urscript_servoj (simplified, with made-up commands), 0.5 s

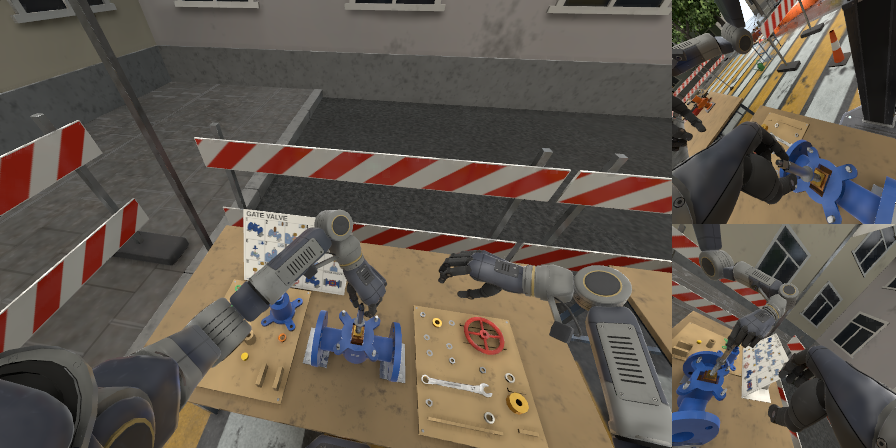R joints 70 40 -64 89 96 -79 -66, 476 -202 1123, 17 42 -89, 34 82 46, 40, tips 15 19 125, 21 74 126, 4 75 125, -12 75 122, -27 77 109. L joints 11 43 -48 71 69 -99 -82, 430 -1 1037, 0 1 -100, 55 83 1, 11, tips 15 -28 124, 16 -63 125, 7 -45 62, -10 -43 56, -22 -42 51. Torso joints 775. Base. Camera 116 11 1640, 70 12 -70, 17 -99 0
right: servoj([1.2234, 0.6974, -1.1106, 1.5562, 1.6670, -1.3757, -1.1558])
right: rq_move(148)
right: set_thumb([0.015, 0.019, 0.125])
right: set_index([0.021, 0.074, 0.126])
right: set_middle([0.004, 0.075, 0.125])
right: set_ring([-0.012, 0.075, 0.122])
right: set_little([-0.027, 0.077, 0.109])
left: servoj([0.1860, 0.7576, -0.8361, 1.2440, 1.1957, -1.7202, -1.4246])
left: rq_move(226)
left: set_thumb([0.015, -0.028, 0.124])
left: set_index([0.016, -0.063, 0.125])
left: set_middle([0.007, -0.045, 0.062])
left: set_ring([-0.010, -0.043, 0.056])
left: set_little([-0.022, -0.042, 0.051])
set_torso([0.775])
set_base([0.000, 0.000, 0.0000])

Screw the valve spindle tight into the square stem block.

right: servoj([1.2214, 0.6987, -1.1100, 1.5544, 1.6672, -1.3749, -1.1560])
right: set_little([-0.028, 0.077, 0.109])
left: servoj([0.3261, 0.3625, -0.7958, 1.7301, 0.6051, -1.4141, -0.5150])
left: rq_move(222)
left: set_thumb([0.016, -0.028, 0.124])
left: set_index([0.015, -0.066, 0.125])
left: set_middle([0.007, -0.043, 0.072])
left: set_ring([-0.010, -0.041, 0.064])
left: set_little([-0.021, -0.040, 0.057])
